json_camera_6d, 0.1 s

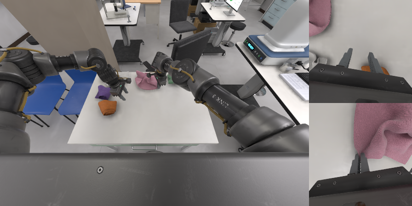R 33 -131 824, -8 49 87, -36 -83 43, 4. L -200 -51 698, 19 47 86, -18 88 -44, 47. Base. Camera 1443, 0 -53 -85
{"right": {"position": [0.033, -0.131, 0.824], "rotation": [-0.931, 0.277, -0.238, -0.357, -0.829, 0.431], "gripper": 0.004}, "left": {"position": [-0.200, -0.051, 0.698], "rotation": [0.965, 0.075, -0.251, -0.183, 0.878, -0.442], "gripper": 0.047}, "base": [0.000, 0.000, 0.000]}

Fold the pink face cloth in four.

{"right": {"position": [0.035, -0.129, 0.822], "rotation": [-0.934, 0.266, -0.240, -0.348, -0.833, 0.430], "gripper": 0.000}, "left": {"position": [-0.200, -0.051, 0.698], "rotation": [0.965, 0.075, -0.251, -0.183, 0.878, -0.442], "gripper": 0.047}, "base": [0.000, 0.000, 0.000]}
